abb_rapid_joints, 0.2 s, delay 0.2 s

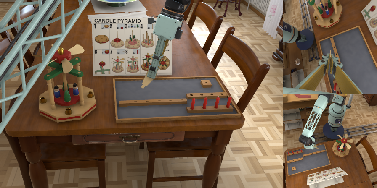R joints 42 47 75 5 76 72, 661 -528 941, -18 27 -95, 88 -39 -28, 1. Torso joints 33. Base. Camera -358 -345 1544, 82 -11 -57, -11 -99 4
MoveAbsJ [41.9,46.9,75.1,5.0,76.3,71.6], vmax, fine, tool0;
g_MoveTo 1.4;
Set_torso [33.5];
Set_base [0.0,0.0,0.0];

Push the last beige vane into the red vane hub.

MoveAbsJ [44.8,53.3,72.0,23.8,96.9,79.0], vmax, fine, tool0;
g_MoveTo 0.0;
